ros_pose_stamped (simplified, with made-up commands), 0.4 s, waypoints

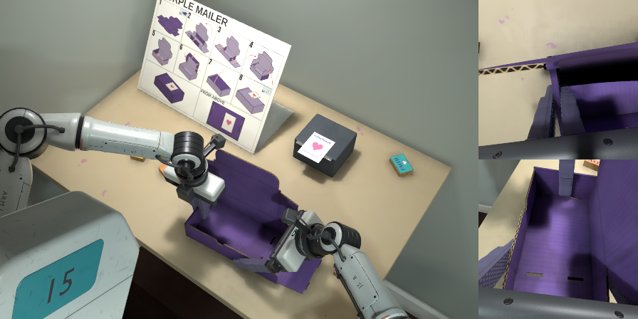R 508 -26 22, 0 73 -68, 100 1 1, 120. L 506 119 31, 10 3 -99, 2 -100 -2, 9. Base. Camera -15 -336 1087, 52 34 -78, 54 -84 -1
right_pose: {position: {x: 0.5078, y: -0.0259, z: 0.0223}, orientation: {x: -0.645, y: -0.652, z: -0.283, w: 0.280}}
right_gripper: {position: 0.1201}
left_pose: {position: {x: 0.5060, y: 0.1195, z: 0.0313}, orientation: {x: -0.999, y: -0.008, z: -0.052, w: 0.013}}
left_gripper: {position: 0.0088}
base: {forward: 0.0000, left: 0.0000, turn_left: 0.000}

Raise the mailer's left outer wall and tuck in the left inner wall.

right_pose: {position: {x: 0.5081, y: -0.0278, z: 0.0186}, orientation: {x: -0.651, y: -0.656, z: -0.269, w: 0.271}}
right_gripper: {position: 0.1157}
left_pose: {position: {x: 0.5065, y: 0.1185, z: 0.0363}, orientation: {x: -0.998, y: -0.003, z: -0.053, w: 0.018}}
left_gripper: {position: 0.0077}
